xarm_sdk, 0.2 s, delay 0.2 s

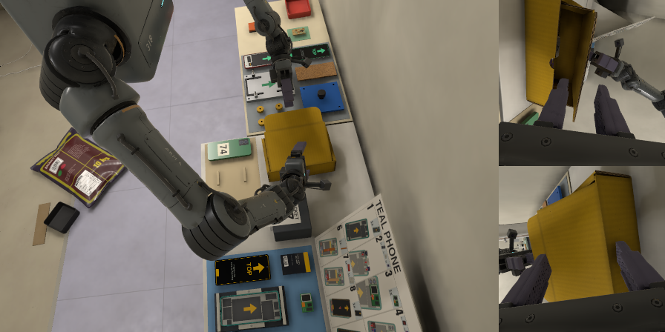R 399 -48 880, 17 84 -51, 12 -53 -84, 86. L 349 149 922, 20 -94 -29, 7 -28 96, 36. Base. Camera 415 -652 1868, -16 50 -85, 99 9 -13
right.set_servo_cartesian([398.8, -48.1, 880.1, -121.5, -10.8, -4.8])
right.set_gripper_position(778)
left.set_servo_cartesian([349.4, 148.9, 922.0, 106.9, 0.2, 12.2])
left.set_gripper_position(326)
base.move(0.0, 0.0, 0.0)

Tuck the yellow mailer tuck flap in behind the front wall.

right.set_servo_cartesian([398.9, -48.1, 880.0, -121.6, -10.8, -4.8])
left.set_servo_cartesian([352.6, 124.8, 913.0, 104.4, -0.1, 12.1])
